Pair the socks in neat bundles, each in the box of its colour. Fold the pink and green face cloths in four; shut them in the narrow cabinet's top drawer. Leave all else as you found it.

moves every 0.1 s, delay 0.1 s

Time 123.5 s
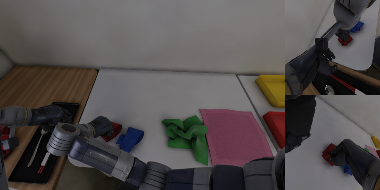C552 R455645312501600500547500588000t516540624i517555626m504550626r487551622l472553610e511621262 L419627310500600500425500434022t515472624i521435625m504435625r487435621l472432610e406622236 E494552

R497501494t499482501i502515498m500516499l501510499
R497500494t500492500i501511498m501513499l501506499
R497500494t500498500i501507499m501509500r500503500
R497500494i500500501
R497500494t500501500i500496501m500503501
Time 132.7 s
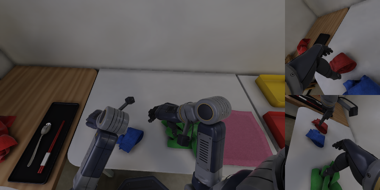C552 R519626310500600500418500557096t515490623i521602625m504604625r488605621l472603603e546634251 L458637316498600501580502440087t515505624i521402626m504402625r487401622l473404607e448634247 E494552

L500503499
L500507499
L499511499
L498513500
L499514500
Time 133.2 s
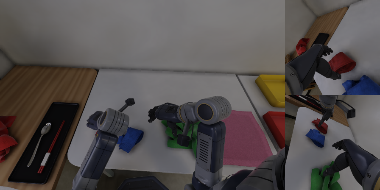C552 R519626310500600500418500557096t515490623i521602625m504604625r488605621l472603603e546634251 L458641316499600501580502440087t515505624i521402626m504402625r487401622l473404607e447634244 E494552

L500515499
L500513499
L500511499
L500508499
L500505499
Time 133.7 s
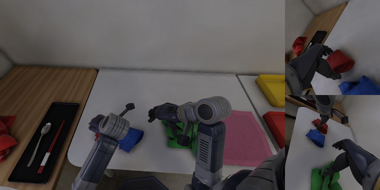C552 R519626310500600500418500557096t515490623i521602625m504604625r488605621l472603603e546634251 L458648317499600501580502440087t515505624i521402626m504402625r487401622l473404607e445634240 E494552

L500503499
hold
hold
hold
Lt500497500i500501500m500502500r500503500l500503501
Lt500488500i500510500m500511500r500511500l500511503
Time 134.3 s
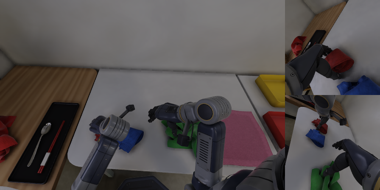C552 R519626310500600500418500557096t515490623i521602625m504604625r488605621l472603603e546634251 L458649317499600501580502440087t515505624i521402626m504402625r487402622l473404607e445634239 E494552

Lt500487500i500511500m500512500r500512500l499513502
Lt500488500i500510500m500512500r500512500l499510500
Lt500488500i500510500m500512500r500512500l499506499
Lt500489500i500510500m500512500r500512500l500508499
Lt500490500i500510500m500512500r500512500l500504500
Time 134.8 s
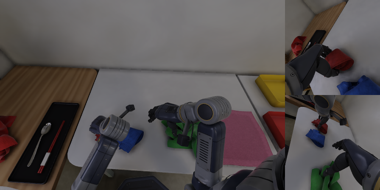C552 R519626310500600500418500557096t515490623i521602625m504604625r488605621l472603603e546634251 L458649317499600501580502440053t515487624i521418626m504420626r487420622l472421609e445634239 E494552

Lt500491500i500511500m500506500r500505500l500504500
Lt500497500i500507500m500505500r500505500l500503500
Lt500497500i500505500
Lt500497499i500504499m500502499r500505500l500505500
Lt501485497i500510498m500505499r500506500l500506500
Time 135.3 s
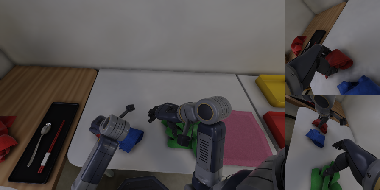C552 R519626310500600500418500557096t515490623i521602625m504604625r488605621l472603603e546634251 L458649317499600501580502440034t515479625i521430626m504430626r487430622l472428609e445634239 E494552

Lt502476493i499514496m500507498r500506500l500506500
Lt501483496i499510498
Lt500494499i500504499r500504500l500504500
Lt500502501i500501500m500501500r500504500
Lt499503501i500501500r500504500l500504500
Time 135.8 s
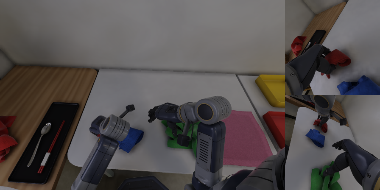C552 R519626310500600500418500557096t515490623i521602625m504604625r488605621l472603603e546634251 L458649317499600501580502440012t516464622i521439624m504436624r487437622l472436609e445634239 E494552

Lt499503501i500500501m500501501
Lt499503501
Lr500502500
Lm500501500l500501500
L500498499r500502500
L500496499t500501500
L500492500
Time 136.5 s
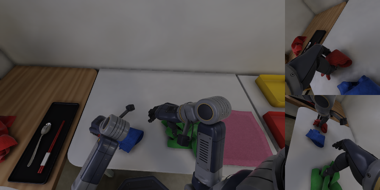C552 R519626310500600500418500557096t515490623i521602625m504604625r488605621l472603603e546634251 L458649316499600501580502440017t515470623i521439625m504437625r487442622l472440609e445634239 E494552

L500489500
L500487499
L500487499
L500488499
L500489499
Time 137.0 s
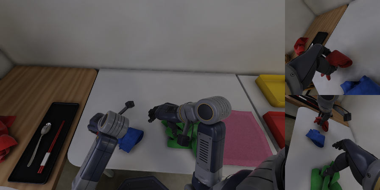C552 R519626310500600500418500557096t515490623i521602625m504604625r488605621l472603603e546634251 L457643317499600501580502440018t515471624i521439625m504437625r487442622l472440609e446634242 E494552

L500491499
L500494499
L500496499
hold
hold
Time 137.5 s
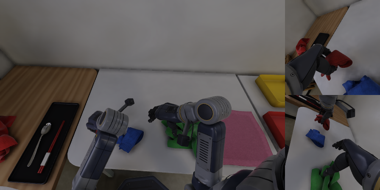C552 R519626310500600500418500557096t515490623i521602625m504604625r488605621l472603603e546634251 L458639316499600501580502440018t515471624i521439625m504437625r487442622l472440609e447634245 E494552

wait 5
R495500499 L495495501500503500500
R489500498500501500500 L489491502500506500500
R482500496 L484487503500510500500
R478501495501501500500 L481484504500513499500
R478502496501501500500 L480484504500514499500
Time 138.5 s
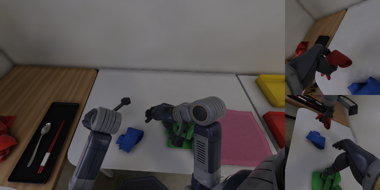C552 R515626310500600500419500558096t515490623i521602625m504604625r488605621l472603603e546634251 L453636318499600501574502433018t515472624i521439625m504437625r487442622l472440609e447634245 E494552

R478502496501502501500 L481485504500514500500
R478502496 L482486505500514500500
R479503496 L482487505500514500500
R480504496500501501500 L483489505500514500500
R481504496 L484490505500514500500
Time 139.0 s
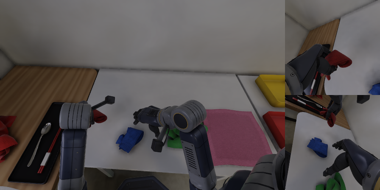C552 R502628308499600501420499560096t515490623i521602625m504604625r488605621l472603603e548634250 L443628321500600500553500415018t515471624i521439625m504437625r487442622l472440609e447634247 E494552

R481506496 L485490505500514500500
R481507497501500500500 L486491505500514500500
R482509497 L487492506500514500500
R483510497 L487493506500513500500
R485510497 L489495505500512500500
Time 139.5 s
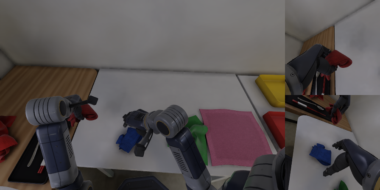C552 R492632307499600501420499560096t515490623i521602625m504604625r488605621l472603603e548634250 L435623324500600500528500404018t515471624i521439625m504437625r487442622l472440609e447633253 E494552

R488508497 L492496504501510500500
R491506498 L495497502500507500500
R494504498 L497498502500505500500
L498499501500503500500
R500500499
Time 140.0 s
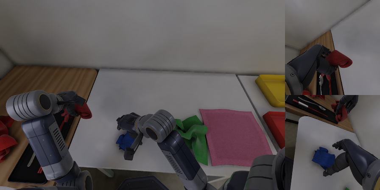C552 R485636306499600501420499560096t515490623i521602625m504604625r488605621l472603603e549634249 L430621327500600500512500401018t515471624i521439625m504437625r487442622l472440609e445632258 E494552

hold
hold
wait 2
R499503499
R498507498
R498511497
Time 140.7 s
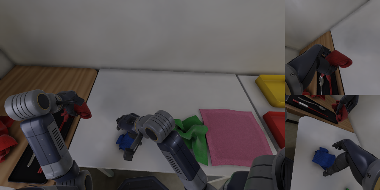C552 R485637306499600501420498560096t515490623i521602625m504604625r488605621l472603603e550634248 L430621327500600500511500401018t515471624i521439625m504437625r487442622l472440609e445632259 E494552

R498515497
R498516498
R499515498
R500514499
R501512499
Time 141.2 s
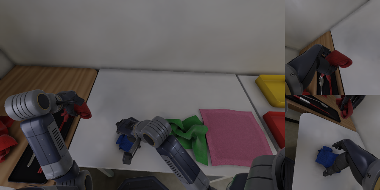C552 R484645305499600501420499560096t515490623i521602625m504604625r488605621l472603603e554634245 L430621327500600500511500401018t515471624i521439625m504437625r487442622l472440609e445632259 E494552

R501509499
R500506499
R500503499
hold
hold
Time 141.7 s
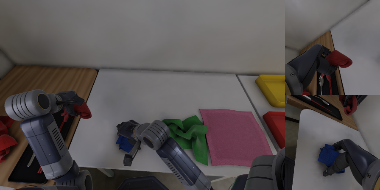C552 R484649305499600501420498560096t515490623i521602625m504604625r488605621l472603603e556634243 L430621327500600500511500401018t515471624i521439625m504437625r487442622l472440609e445632259 E494552

hold
Rt500511501i500494500m500492500r500491500l500494503
Rt500515501i500490500m500488500r500487500l500491504
Rt500513501i500489500m500488500r500488500l500492504
Rt500511500i500490500m500488500r500488500l500495502
Rt500511500i500489500m500488500r500488500l501489502
Rt500511500i500490500m500488500r500488500l501483502
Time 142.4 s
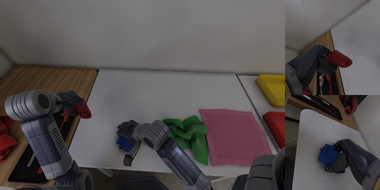C552 R484649305499600501420498560069t515505625i521590626m504590625r488590621l472594607e556634243 L430621327500600500511500401018t515471624i521439625m504437625r487442622l472440609e445632259 E494552

Rt500510500i500490500m500488500r500488500l500485501
Rt500509500i500489500m500488500r500488500l500488500
Rt500509500i500493500m500495500r500495500l500496500
Rt500503500i500493500m500495500r500496500l500497500
Rt500504500
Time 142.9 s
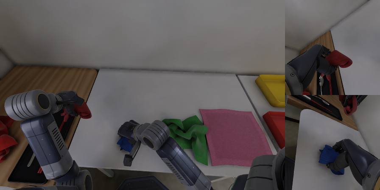C552 R484649305499600501420498560037t515520625i521573626m504572626r488572621l473574609e556634243 L430621327500600500511500401018t515471624i521439625m504437625r487442622l472440609e445632259 E494552

Rt501511497i500492498m500495499r500493500l500493500
Rt501522494i499487497m500493498r500492500l500492500
Rt501518495l500493500
Rt500506498i500496499r500496500l500496500
Rt500499501i500499500m500499500r500497500l500497500
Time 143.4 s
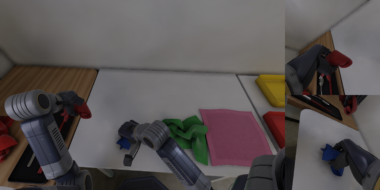C552 R484649305499600501420498560011t516537621i520562624m504564624r488564622l472566609e556634243 L430621327500600500511500401018t515471624i521439625m504437625r487442622l472440609e445632259 E494552

Rt500497502i500500501r500497500
Rt500497502m500500501l500498500
Rt500498501m500499501r500498500l500498500
R501497500r500497500l500497500
R501493500m500498500
R500490499t499500500
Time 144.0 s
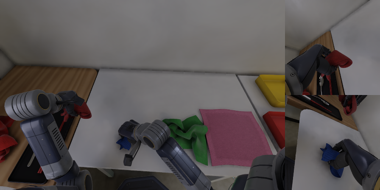C552 R484648305499600501420498560017t516531624i521563625m504563625r488559622l472561609e556634243 L430621327500600500511500401018t515471624i521439625m504437625r487442622l472440609e445632259 E494552

R500488499t499499500
R500487499r500499500l501499500
R501487499
R501489499
R500490500
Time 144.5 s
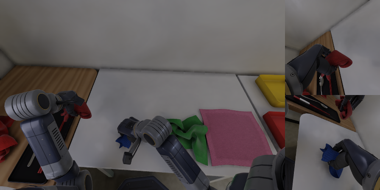C552 R484642305499600501420498560018t515530624i521563625m504562625r488558622l473559609e553634246 L430621327500600500511500401018t515471624i521439625m504437625r487442622l472440609e445632259 E494552

R500492499
R500495499
hold
hold
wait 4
R505493502500503500500
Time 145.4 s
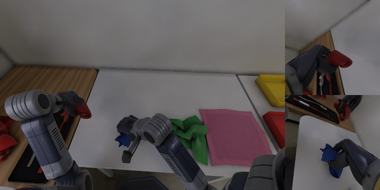C552 R484639305499600501420498560018t515529624i521563625m504562625r488557622l473559609e551634248 L430621327500600500511500401018t515471624i521439625m504437625r487442622l472440609e445632259 E494552

R511486504500506500500
R517480507499510500500
R522476510499513499500
R526476511499514499500
R528480511499514499500
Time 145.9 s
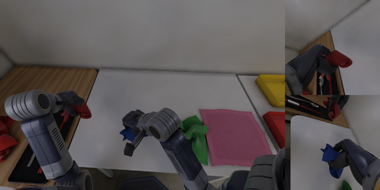C552 R491631308499600500430499571018t515529624i521562625m504562625r488557622l473559609e547634251 L430621327500600500511500401018t515471624i521439625m504437625r487442622l472440609e445632259 E494552

R530485511500514499500
R532489512500513499500
R534492512500513500500
R536493512500513500500e495500502
R538493512500513500500
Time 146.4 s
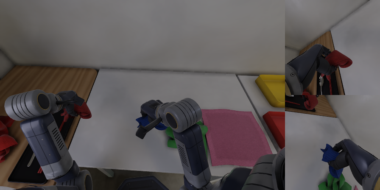C552 R508623315500600500451500587018t515529624i521562625m504562625r488557622l473559609e544634254 L430621327500600500511500401018t515471624i521439625m504437625r487442622l472440609e445632259 E494552

R539493512500513500500
R542495513500513499500
R542496513500513499500
R539497512500511499500
R534498510501509499500
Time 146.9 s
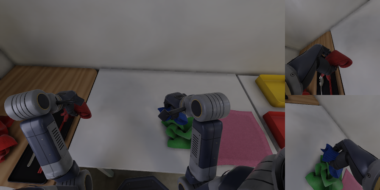C552 R530620322500600499474501597018t515529624i521562625m504562625r488557622l473559609e542633258 L430621327500600500511500401018t515471624i521439625m504437625r487442622l472440609e445632259 E494552

R527499507501507500500
R519499504500505500500
R510499502500503499500
hold
hold
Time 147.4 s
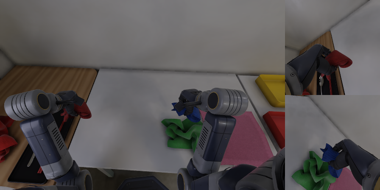C552 R543620326500600500486500599018t515529624i521562625m504562625r488557622l473559609e541633261 L430621327500600500511500401018t515471624i521439625m504437625r487442622l472440609e445632259 E494552

hold
hold
hold
R499500499
hold
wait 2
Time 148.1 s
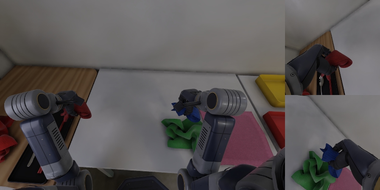C552 R543620326501600500486500599018t515529624i521562625m504562625r488557622l473559609e541633261 L430621327500600500511500401018t515471624i521439625m504437625r487442622l472440609e445632259 E494552

hold
B500499499
B499497499
B499495498
B499494498
B499493497
B499492497
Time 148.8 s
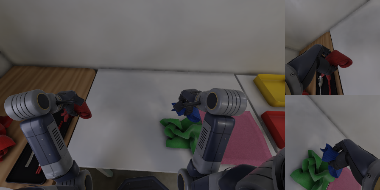C552 R543620326501600500486500599018t515529624i521562625m504562625r488557622l473559609e542633261 L430621327500600500511500401018t515471624i521439625m504437625r487442622l472440609e445632259 E494552

B498491496
B498490496
B498490496
B498490496
B498491496
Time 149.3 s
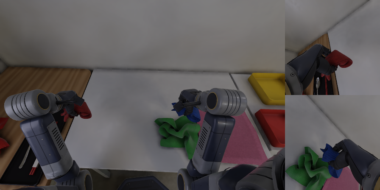C552 R543620326501600500486500599018t515529624i521562625m504562625r488557622l473559609e541633261 L430621327500600500511500401018t515471624i521439625m504437625r487442622l472440609e445632259 E494552

B499491497
B499491497
B499492497
B499494497
B499495498
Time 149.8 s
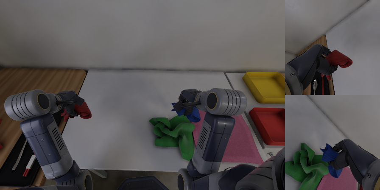C552 R543620326501600500486500599018t515529624i521562625m504562625r488557622l473559609e541633261 L430621327500600500511500401018t515471624i521439625m504437625r487442622l472440609e445632259 E494552

B499496498
B499497499
hold
hold
B500498499
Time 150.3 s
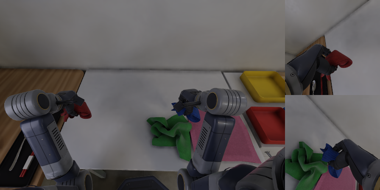C552 R543620326500600500486500599018t515529624i521562625m504562625r488557622l473559609e541633261 L430621327500600500511500401018t515471624i521439625m504437625r487442622l472440609e445632259 E494552

B500496498
B499495498
B499494498
B498492497
B498491496
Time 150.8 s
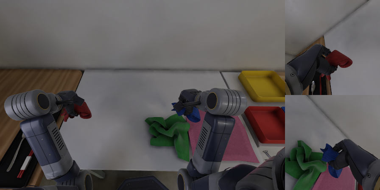C552 R543620326501600500486500599018t515529624i521562625m504562625r488557622l473559609e541633261 L430621327500600500511500401018t515471624i521439625m504437625r487442622l472440609e445632259 E494552

B498491496
B499490496
B499490496
B498490496
B498491497
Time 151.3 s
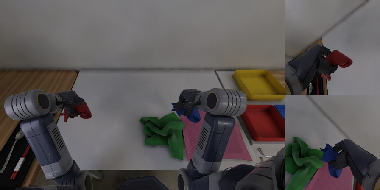C552 R543620326501600500486500599018t515529624i521562625m504562625r488557622l473559609e541633261 L430621327500600500511500401018t515471624i521439625m504437625r487442622l472440609e445632259 E494552

B498491497
B499492497
B499493497
B499494497
B499495498
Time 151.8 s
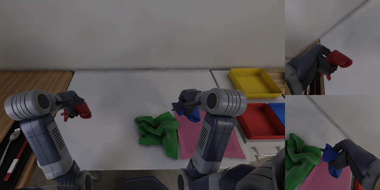C552 R543620326500600500486500599018t515529624i521562625m504562625r488557622l473559609e541633261 L430621327500600500511500401018t515471624i521439625m504437625r487442622l472440609e445632259 E494552

B499497499
hold
B500499499
B500498499
B500497499
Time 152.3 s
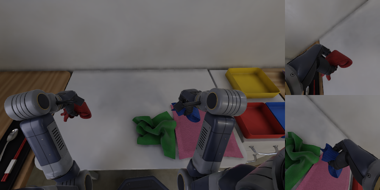C552 R543620326501600500486500599018t515529624i521562625m504562625r488557622l473559609e542633261 L430621327500600500511500401018t515471624i521439625m504437625r487442622l472440609e445632259 E494552

B499496499
B499494498
B499493497
B498492496
B498491496
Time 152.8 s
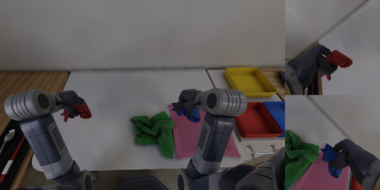C552 R543620326501600500486500599018t515529624i521562625m504562625r488557622l473559609e542633261 L430621327500600500511500401018t515471624i521439625m504437625r487442622l472440609e445632259 E494552

B498490496
B499490496
B498490496
B498491497
B498491497
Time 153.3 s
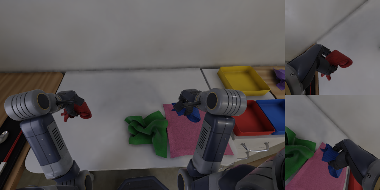C552 R543620326501600500486500599018t515529624i521562625m504562625r488557622l473559609e541633261 L430621327500600500511500401018t515471624i521439625m504437625r487442622l472440609e445632259 E494552

B499491496
B499492497
B499494498
B499495498
B499496498
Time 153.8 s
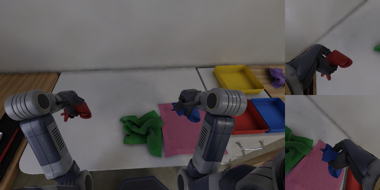C552 R543620326500600500486500599018t515530624i521562625m504562625r488557622l473559609e541633261 L430621327500600500511500401018t515471624i521439625m504437625r487442622l472440609e445632259 E494552

hold
B500498499
B499492497
B496480492
B493467487
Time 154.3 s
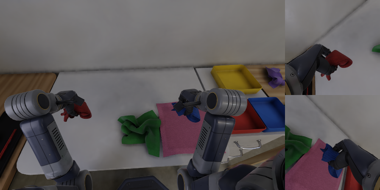C552 R543620326501600500486500599018t515530624i521562625m504562625r488557622l473559609e543633261 L430621327501600500511500401018t515471624i521439625m504437625r487442622l472440609e446632259 E494552

B491455482
B490447479
R502500499500500501500 B489442477
B489441476
Li500499500 B489443477
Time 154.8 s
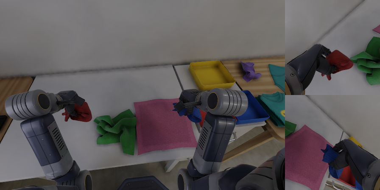C552 R543620326500600500486500599018t515530624i521562625m504562625r488557622l473559609e541633261 L430621327500600500511500401018t515471624i521439625m504437625r487442622l472440609e445632259 E494552

B489447479
R499499499 B491454482
B493464485
B495477490
B498490496
